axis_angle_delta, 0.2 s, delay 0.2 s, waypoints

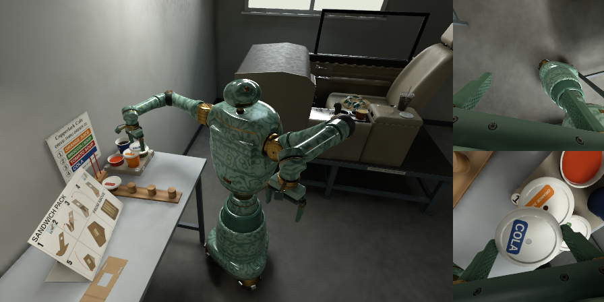R 360 -523 178, 0 1 -100, 4 -100 -1, 96. L 353 448 372, 0 0 -100, 0 -100 0, 110. Base. Camera 955 739 1072, -60 -55 -58, -68 73 1

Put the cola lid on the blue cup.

right position: -1.1 -12.0 0.0; rotation: -0.13 0.01 0.99 5.5; gripper: 9.3
left position: 0.0 0.0 0.1; rotation: 0.29 -0.95 -0.11 0.2
base: 0.0 0.0 0.0
